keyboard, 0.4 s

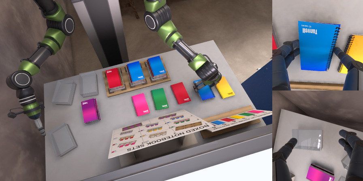R -508 720 154, -20 91 -37, -61 19 77, 102, tips 0 -60 146, 12 59 147, -12 59 146. L 356 859 389, 0 100 0, 97 0 25, 78, tips 0 48 145, 12 -48 147, -12 -48 147. Base. Camera 881, -5 91 40, 100 6 0

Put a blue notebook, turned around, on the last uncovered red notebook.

L> a2 r25 s1 q1 x16 thumb 0 -4 0 index 0 3 0 middle 0 3 0
